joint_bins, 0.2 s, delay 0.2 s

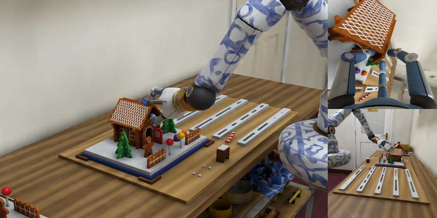R joints -46 43 -26 115 96 -46 12, 585 -6 925, 59 -69 -42, -28 -66 70, 31, tips 0 -28 146, 19 11 146, -18 11 146. Torso joints 513. Camera 314 1274 1397, 18 -92 -34, -98 -20 1

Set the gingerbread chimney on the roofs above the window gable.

119 121 131 137 134 120 129 58 128 133 128 128 128 128 128 128 128 128
